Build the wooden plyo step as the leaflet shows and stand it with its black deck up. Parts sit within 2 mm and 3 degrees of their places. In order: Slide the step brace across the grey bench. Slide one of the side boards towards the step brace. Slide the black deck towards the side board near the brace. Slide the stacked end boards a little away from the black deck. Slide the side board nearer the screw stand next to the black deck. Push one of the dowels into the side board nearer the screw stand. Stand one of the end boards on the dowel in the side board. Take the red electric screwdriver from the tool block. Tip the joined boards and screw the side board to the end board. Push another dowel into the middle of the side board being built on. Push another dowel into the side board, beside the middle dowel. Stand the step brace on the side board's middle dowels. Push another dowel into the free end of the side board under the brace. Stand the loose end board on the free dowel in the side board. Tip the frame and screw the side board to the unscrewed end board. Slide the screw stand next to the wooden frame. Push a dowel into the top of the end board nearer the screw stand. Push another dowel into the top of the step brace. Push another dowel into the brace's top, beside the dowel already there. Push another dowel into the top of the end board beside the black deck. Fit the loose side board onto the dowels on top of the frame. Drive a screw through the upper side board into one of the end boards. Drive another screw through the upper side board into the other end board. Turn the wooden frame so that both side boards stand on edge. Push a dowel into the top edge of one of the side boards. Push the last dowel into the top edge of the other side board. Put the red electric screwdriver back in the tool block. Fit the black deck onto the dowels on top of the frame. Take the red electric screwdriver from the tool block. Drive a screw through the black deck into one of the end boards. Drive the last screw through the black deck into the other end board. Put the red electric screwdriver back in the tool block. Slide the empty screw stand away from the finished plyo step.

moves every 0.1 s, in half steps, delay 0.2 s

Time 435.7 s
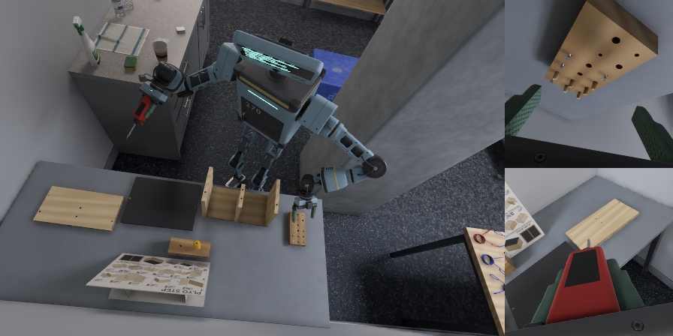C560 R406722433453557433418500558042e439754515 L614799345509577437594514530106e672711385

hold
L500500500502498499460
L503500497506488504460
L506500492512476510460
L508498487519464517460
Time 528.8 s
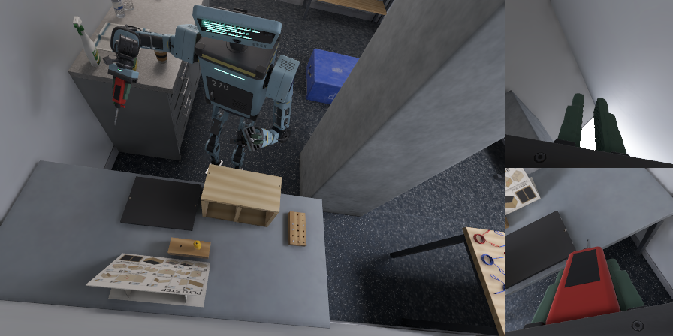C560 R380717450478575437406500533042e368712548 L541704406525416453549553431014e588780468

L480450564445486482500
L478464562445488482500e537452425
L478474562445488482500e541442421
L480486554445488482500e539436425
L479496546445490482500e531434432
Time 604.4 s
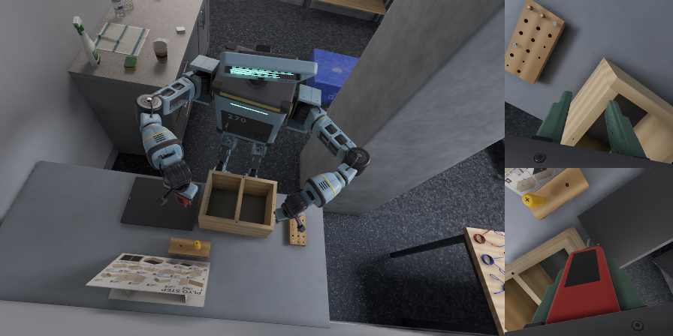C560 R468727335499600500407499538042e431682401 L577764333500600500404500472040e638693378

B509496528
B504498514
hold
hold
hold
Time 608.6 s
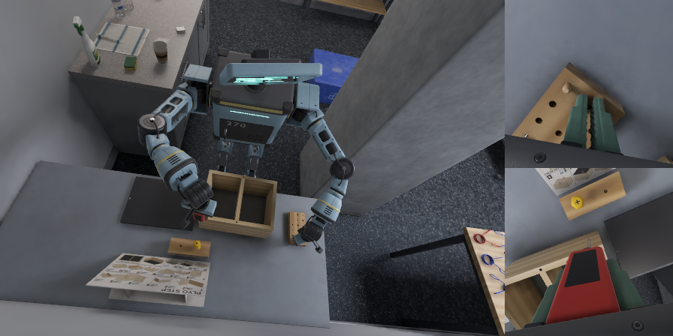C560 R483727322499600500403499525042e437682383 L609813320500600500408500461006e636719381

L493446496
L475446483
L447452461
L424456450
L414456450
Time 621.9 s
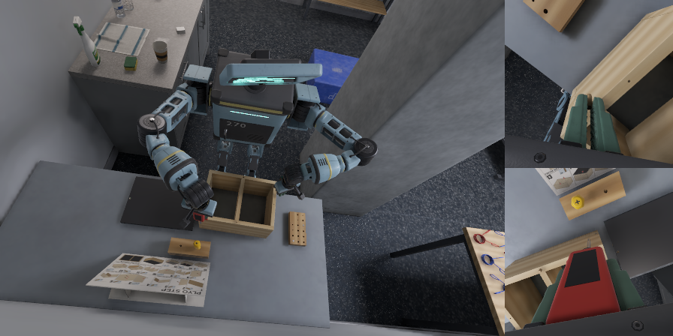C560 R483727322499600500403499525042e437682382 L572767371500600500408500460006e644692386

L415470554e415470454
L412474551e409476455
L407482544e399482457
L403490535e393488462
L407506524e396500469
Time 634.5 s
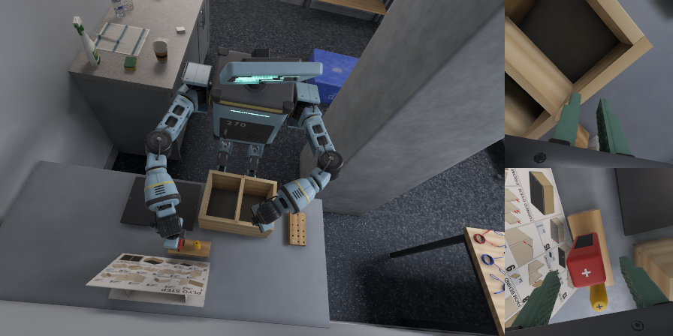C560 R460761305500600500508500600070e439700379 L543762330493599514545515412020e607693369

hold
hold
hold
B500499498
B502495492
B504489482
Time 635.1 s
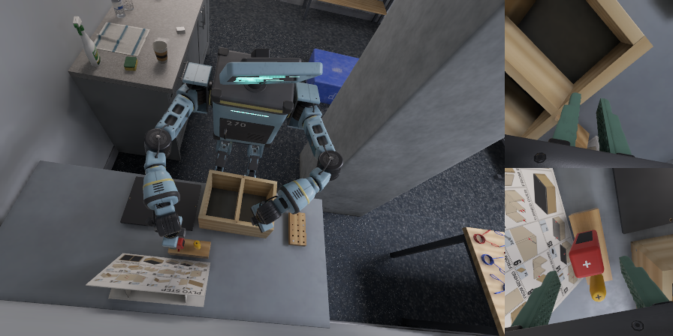C560 R460758305500600500508500600070e439699379 L543762330493599514545515412020e607693369

B505483472
B506478464
B507474457
B508470451
B509467446
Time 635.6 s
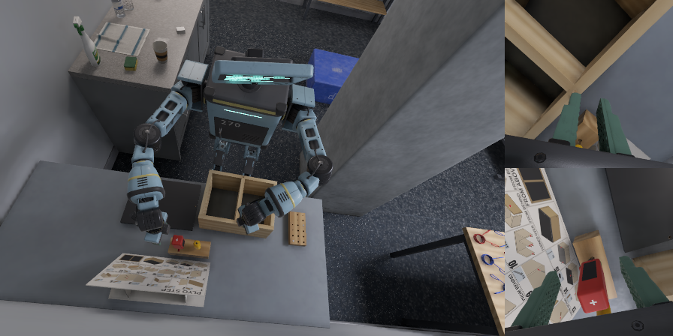C560 R436758311500600500518500598070e420699388 L522762327494599514536515408020e586693358

B510465443
B510465442
B509465441
B509465442
B509467446
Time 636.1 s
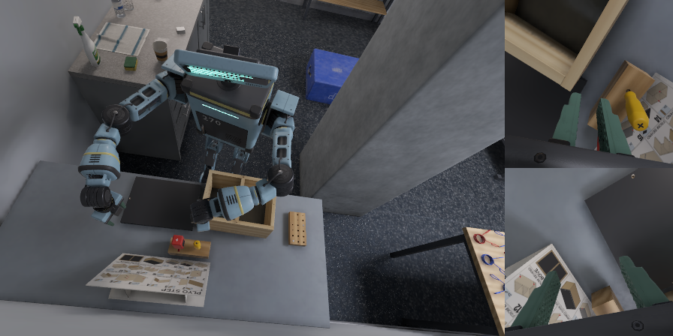C560 R392758328500600500536500593070e394699405 L479762328497599515518515403020e552693347

R502500500 B508470450
B507474456
B507478463
B506483472
B504488480
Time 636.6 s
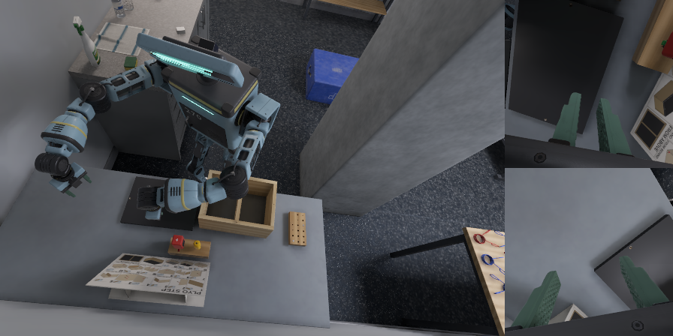C560 R350758356500600500554500584070e368699431 L435763339500599515498515401020e510693343

B502494490
hold
hold
hold
hold
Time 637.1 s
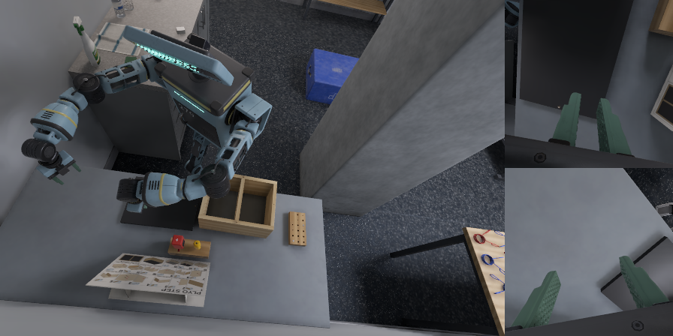C560 R339758366500600500559500580070e361699440 L422762343501599515491515402020e497693343

hold
hold
hold
hold
R524510506498496501520 L500508500500500500540
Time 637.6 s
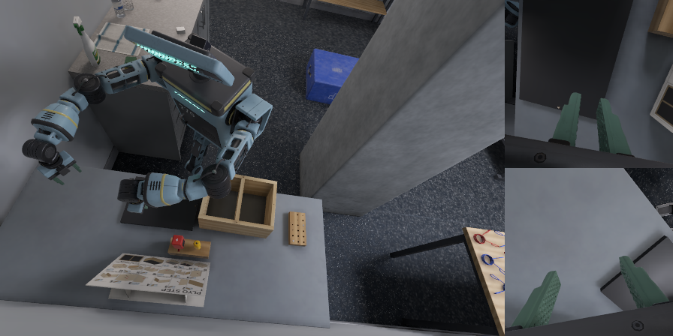C560 R339758366500600500559500580070e361699440 L422762343501599515491515402020e497693342

R548522514498492501500 L502518499500500500540
R565530521498488501500 L502528499500500500540
R577534523496486501500 L504534499500500500540
R586538524496484501500 L504540499500500500534
R592540524496484500500e488506519 L504544499
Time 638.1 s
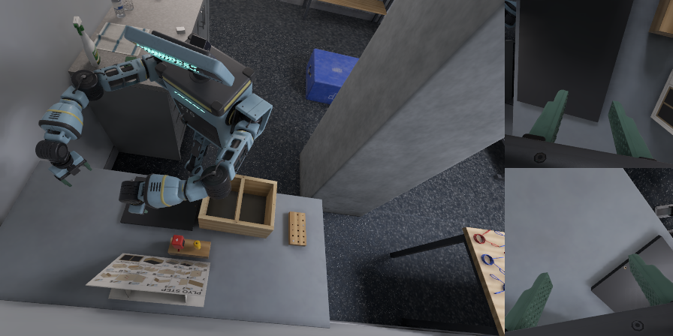C560 R348762369499600499555501584090e356700446 L422766343501599515491515402056e497695342

R592538524496484500500e492504512 L504548499
R593538525496482500500e496508506 L506552498
R593542525496482501500 L506554498500498500500
R593538525496484501500 L503548497
R595542527496484500500 L504552499
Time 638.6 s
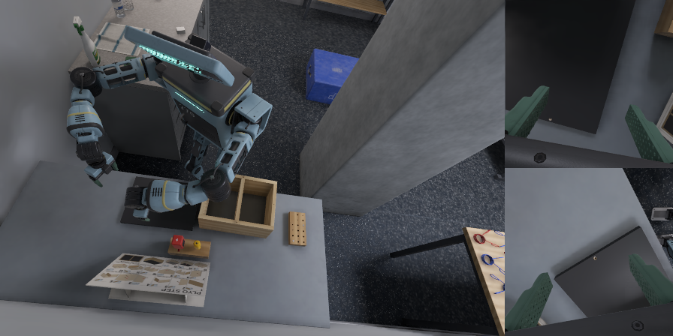C560 R373773375498600495541506591090e353702450 L424779343501599516492516402090e497702342

R593542525496484500500 L504552499
R592540524496484501500e518516474 L504550499
R594540525496482501500 L503550497
R593540525496482501500 L503546497
R591542526496484500500 L502544499
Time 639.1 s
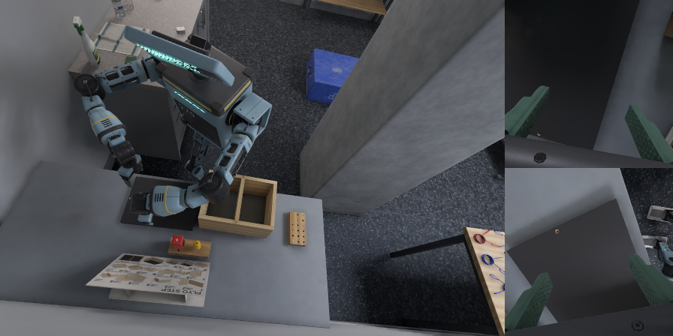C560 R401786383498599490524511596090e357708445 L425794342501599515493515401090e495711343

R590542524496484500500e535530463 L500540500
R585544522496484501500e539530462 L502538499
R566556518496488501500e536540470 L502534499
R540566511498494501500e528546483 L500530500
R517560505 L498522501
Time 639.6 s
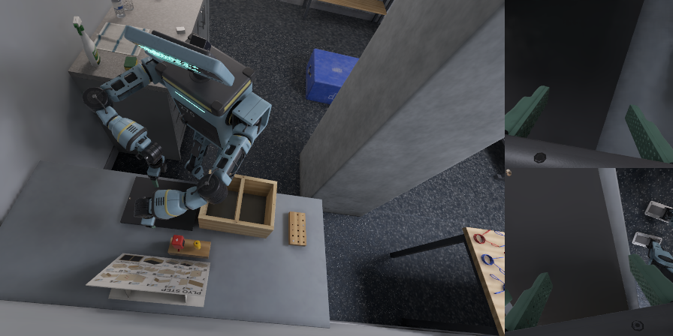C560 R425798389499599486509514599090e367717435 L425806342501599515493516401090e494718345

R503546501e509540507 L497514499
R500526500 L500508500
R500510500
hold
hold
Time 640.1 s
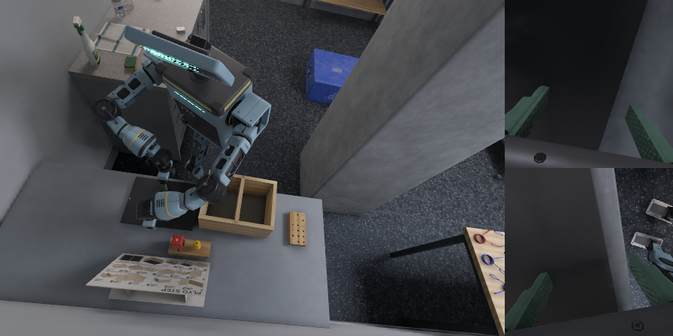C560 R429810390499599485507515599090e370726435 L425810342501599515493515401090e493720346

R497512491499498498500 L501520502497500499500
R495524481 L501538504
R497534486 L501542504
R500536494 L500534500
R502532499 L500530500
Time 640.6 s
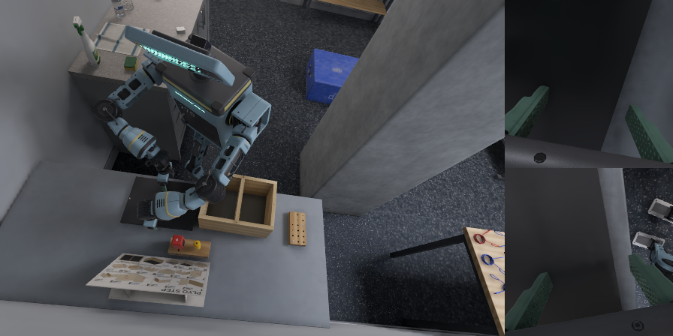C560 R428814388500599485507515599090e371729435 L425816343501599515493515401090e491724348

R500522500 L500524500
R501518502 L500522500
hold
L500522500
hold
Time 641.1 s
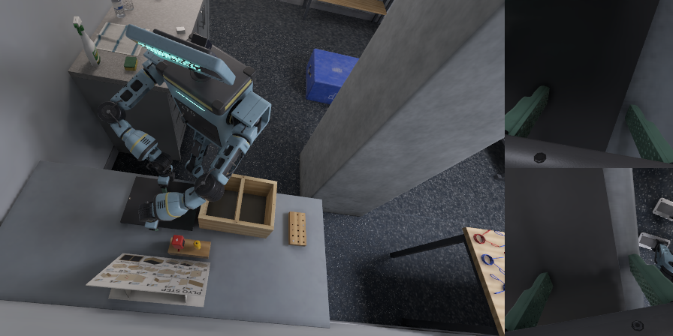C560 R428818387499598482507518598090e372731436 L425819343501599516493516402090e490727350

R500514500 L500520500
R500508496 L500512504
R498502490 L500504511
R499502481 L501502521
R499502475e513492484 L501504525496500500500
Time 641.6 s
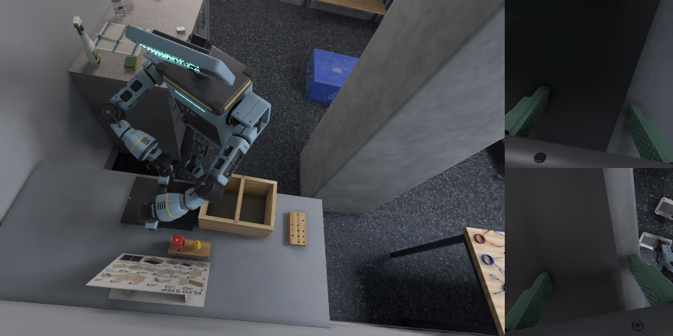C560 R428818387499598482507518598089e372731436 L425819343501599517493517402089e490727349

R498502477 L500504523
R497502475 L501504525
R496502472 L500504530
R496502472 L498504530
hold
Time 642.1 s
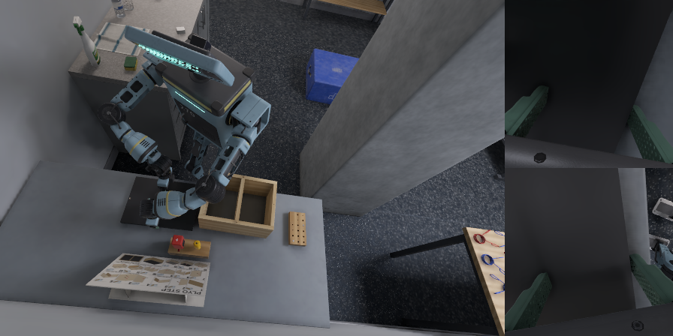C560 R428818384499599486507514599092e374730433 L426819346501599513494513401093e492725348

hold
L497506533504502499507
L497504533
R494496472 L497498533
R494488472 L497492533
R495478474 L497482531
R495468476 L497472531e497478497
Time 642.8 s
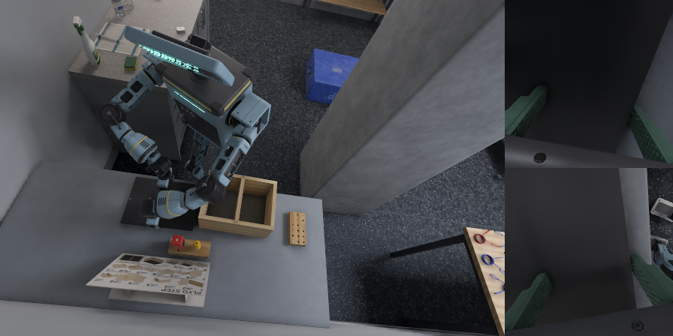C560 R428818384499599486506514599092e374730433 L426818345501599512494512401094e492724347

R496464478 L495468534
R495464476 L495470534
R495476476496500501506 L495482534
R495486476
L497496533
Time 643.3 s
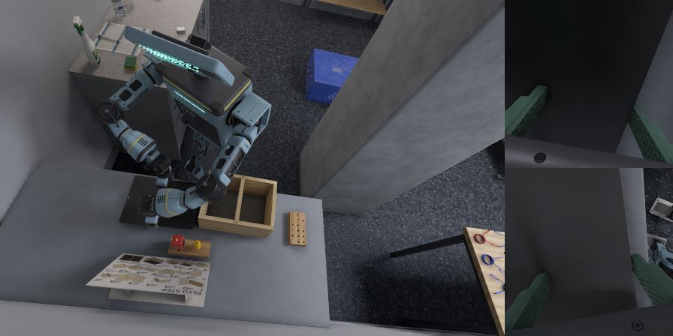C560 R428812384499599486507514599094e372727433 L426812345501599511494511401094e493719346

hold
R495490476
hold
hold
R495470476 L495478534
R495448476e495466491 L497454533
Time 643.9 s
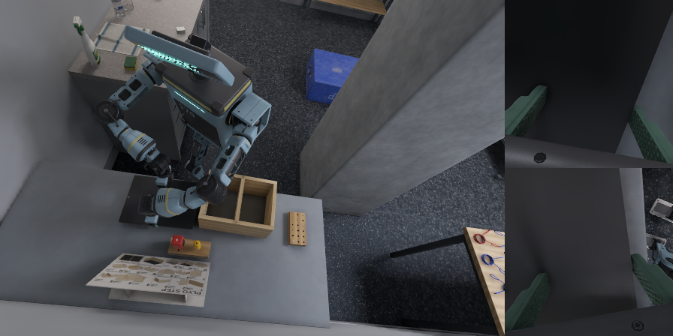C560 R428811384499599486506514599093e372727433 L426811345501599510494511401095e493719346

R495428474e492452490 L497432531
R495418474e491450493 L497424533
R495412474e492450495 L495418532
R496410472e492450496 L495416532
R497410469496502500500e496450495 L496416529
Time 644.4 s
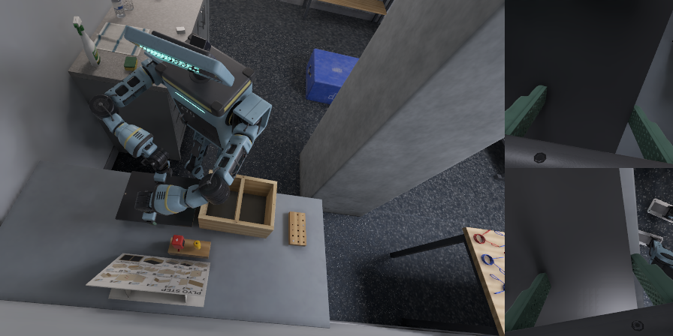C560 R428795383499599486506514599093e369716433 L426795345501599511494511401095e497709343

R498410467e500448494 L497414527
R499412462 L500416523
R500412455496502500500 L502416516509504501500
R506420447496504500500 L503424508
R507428440 L504430500508506499500
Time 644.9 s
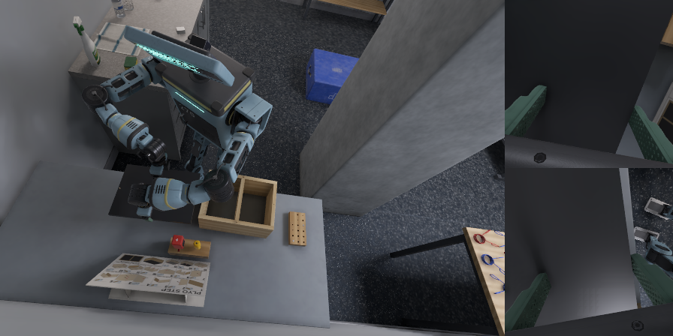C560 R429773381500599487507513599094e368704432 L427773342501599510493510401096e501697341

R506442440494504502500 L505444502
R504458447494504502500 L503458508509504501500
R499474458 L499476520
L497488531510504498500
hold
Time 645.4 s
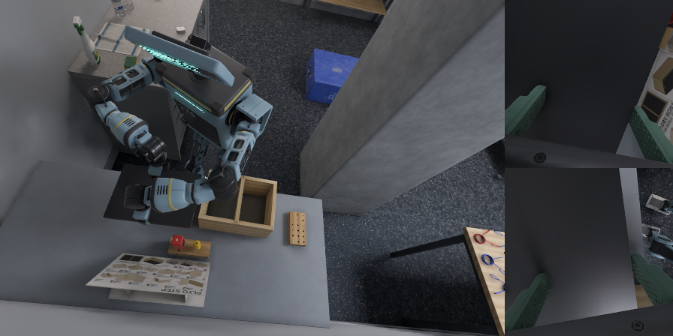C560 R432761373499599487509513599093e373699428 L429762334501599510491510401096e504693341

hold
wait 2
B499501500
B496504500
B491508500
B486513500
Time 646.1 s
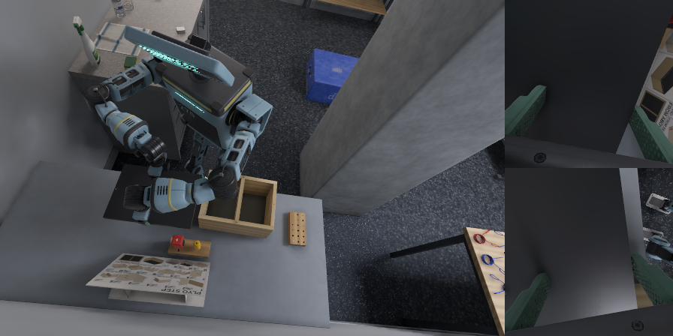C560 R432761373499599487509513599094e374699428 L429762334502599510491510401096e504692341

B482518501
B478522501
B474525501
B470528500
B467531500
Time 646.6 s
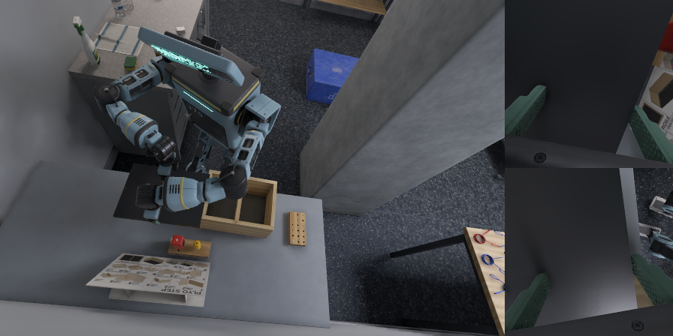C560 R443761375499599487509513599094e385699430 L440762336502599510491510401096e515692343

B465533501
B463535501
B462536501
B462537501
B462537501
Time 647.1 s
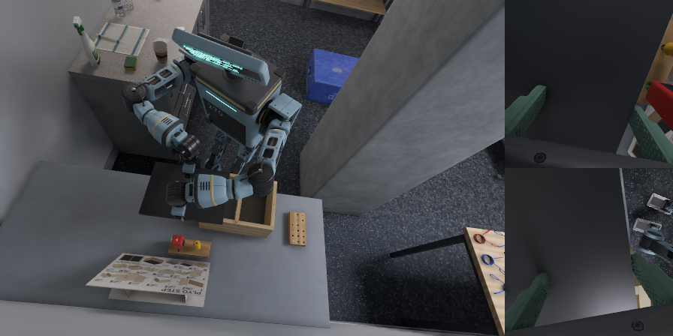C560 R472761380499599487508513599094e415699435 L468762341502599510492510401096e546692349

B462536501
B464534501
B466533501
B468530500
B470528500
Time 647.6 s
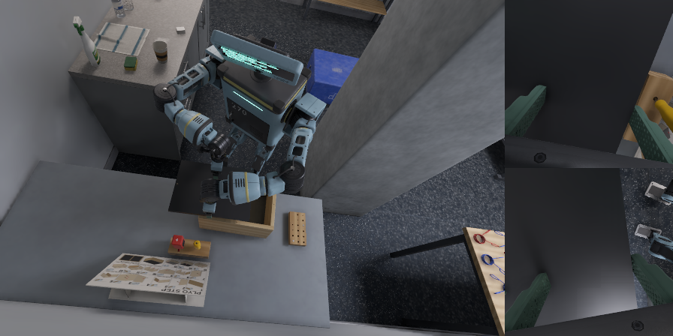C560 R501761386499599487508513599094e443699440 L498762347501599510492510401096e574692354

B474524501
B478521501
B483517500
B487513500
R491492474 B491508500
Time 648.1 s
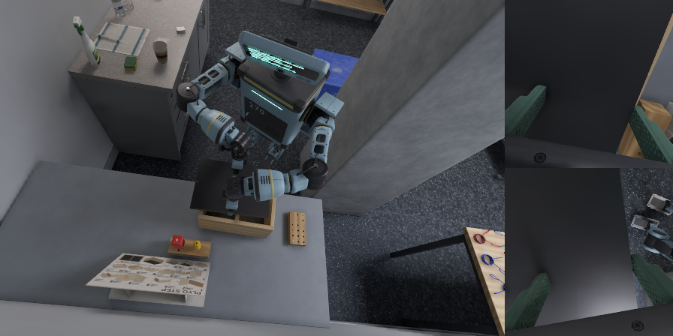C560 R521761390499599487508513599094e462699444 L518762351501599510492510401096e593692358

B496504500
hold
R491492474494502500500
hold
hold
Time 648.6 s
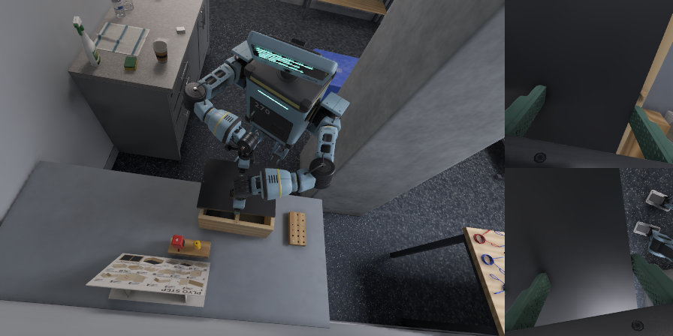C560 R525761390499599487508513599094e465699444 L522762352501599510492510401096e596692359

hold
L496492536
hold
hold
hold
hold
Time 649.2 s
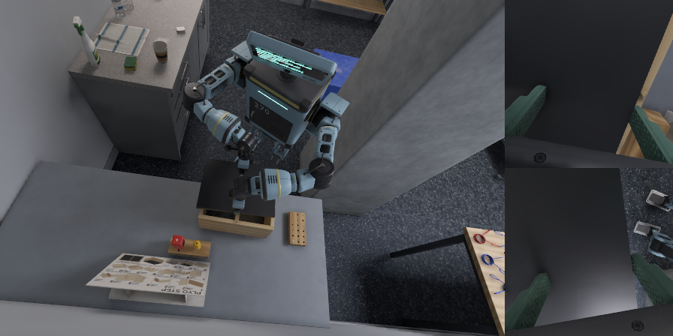C560 R525761390499599487508513599094e465699444 L522762351502599510492510401096e596692358

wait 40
R499494462494504502500 L500498523511504500500
R505500449494506502500 L503502509511506500500
R510506439494508502500 L508508497511508500500
R510508435494508502500 L509510495511508500500
R506510445 L505512502
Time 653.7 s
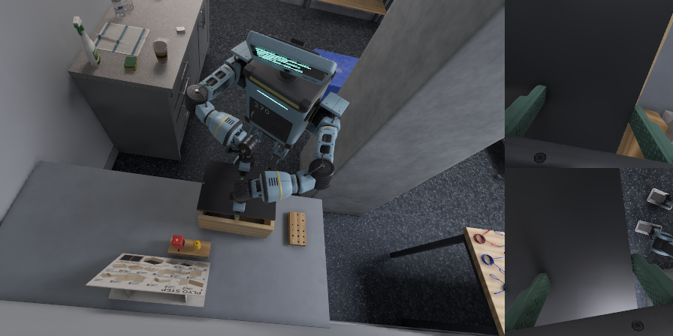C560 R527763385499599488510512599094e469700441 L523763347501599511490511401096e597694358

R498512458494504502500 L500512517510506499500
R493506469 L497506527
hold
hold
L498494535
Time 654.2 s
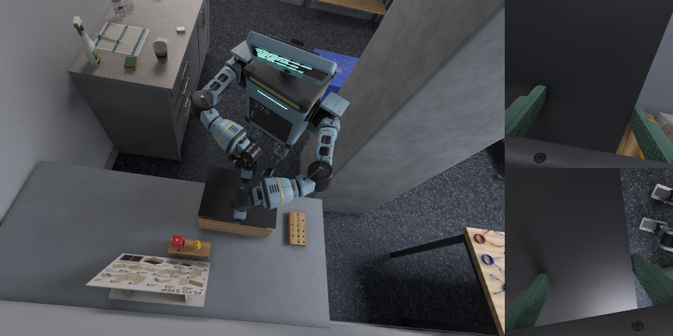C560 R529766380498599488512512599094e474703438 L524767342501599511488511401096e597697358

R491494476 L498496535
R491500476 L495502534
R489508476 L495510534
R489510476 L495512534
R491506476 L495508534
R491504476 L497506533
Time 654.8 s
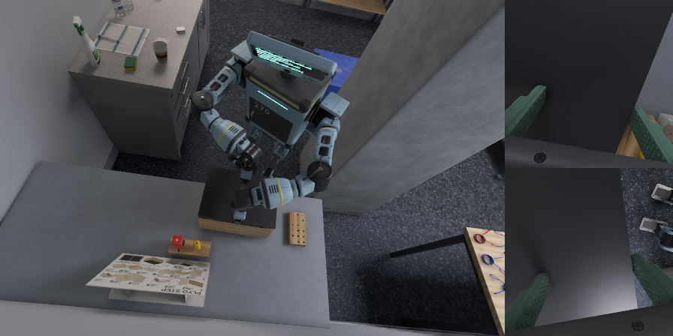C560 R529768380498599488512512599094e474704438 L524769342501599511488511401096e596698358

R492506477 L497506533
R492508477 L497510533
R491514476 L495516534
R491520476e507506495 L497522533
R494524477e507506495 L497524533
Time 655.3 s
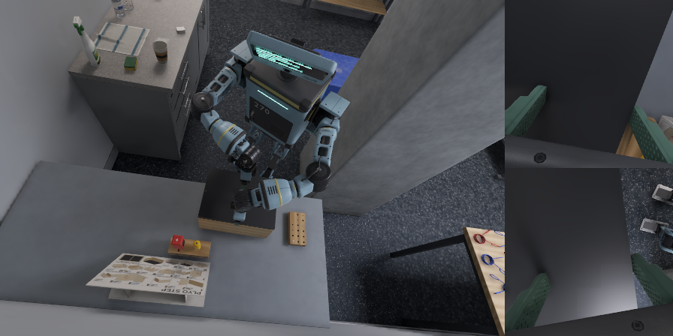C560 R529771380498599488512512599094e474706438 L524772342501599510488511401095e596699358

L497522533
hold
hold
R496516489 L499516520
R499512503 L498512507
R501512508 L499514498
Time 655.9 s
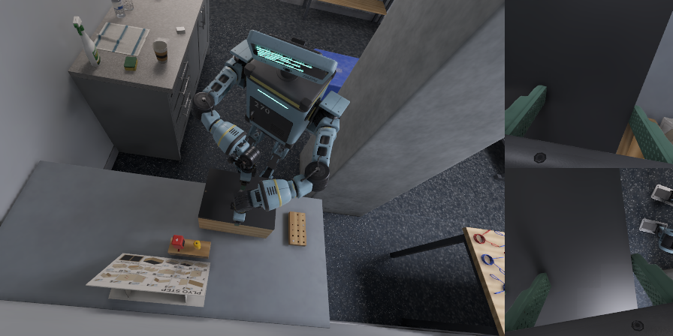C560 R529772380498599489512512599094e475706438 L524773342501599511488511401095e595700358

R502514512 L501516496
R502516512 L501518496
R500520511 L501522496
R500526511 L501528496
R500530511 L502532495
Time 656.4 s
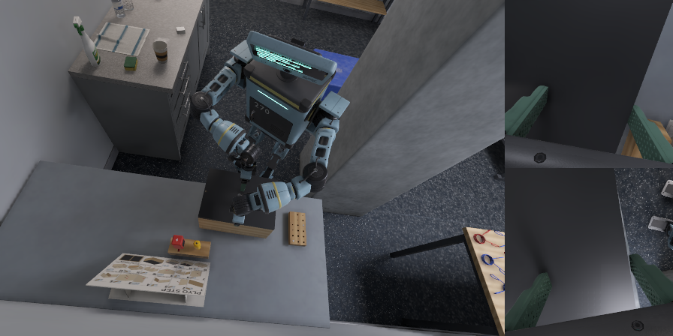C560 R529773381497598482513518597091e473706439 L524774341502599517487517402092e593702359

hold
hold
R500518511 L501520496
R500504511 L501508497
R500486511 L501490497
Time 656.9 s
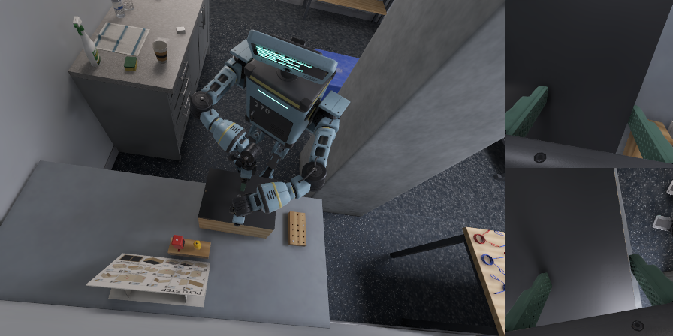C560 R529773381497598479513521597091e472706440 L524774341501598519486519403092e593703359

R500466511 L501468497
R499440504e501460502 L502438499
R501428502e501454502 L501424502
R500432500e501460502 L501432502
R499442498e501468502 L500442500
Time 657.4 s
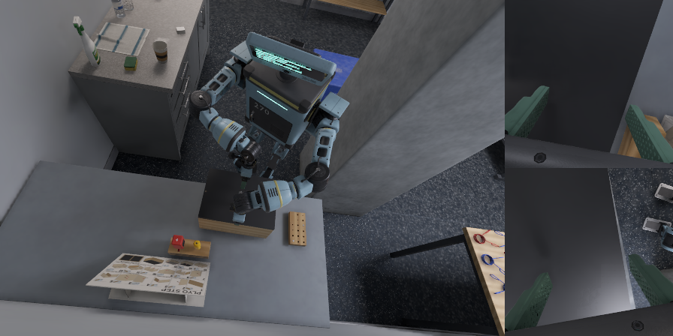C560 R529763382497599485513515598090e472699439 L524764341502599515486515402090e596696358

R499464498 L497462499
R500490500
hold
R500502500
hold
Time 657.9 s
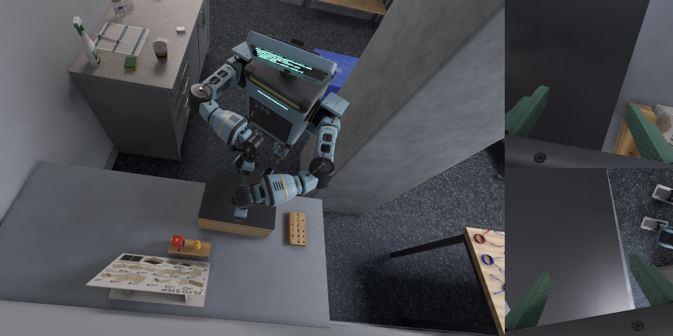C560 R529753382497599486513515598090e472695440 L524754341502599515486515402090e596692359

hold
R498504501
R498506501 L500506500
hold
hold
hold
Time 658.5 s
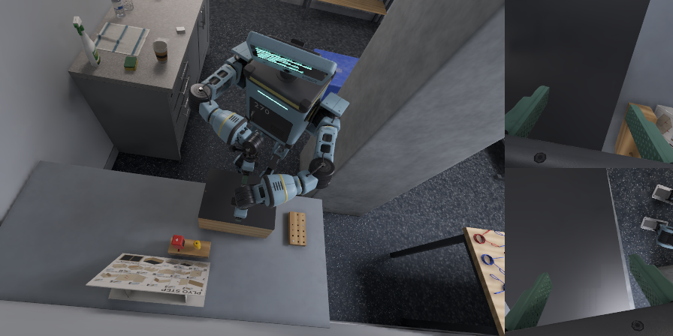C560 R529753382497599486513515598090e472695440 L524754341502599515486515402090e596692359

B501499501
B503496503
B506493507
B508489511
B511485514
B514481517
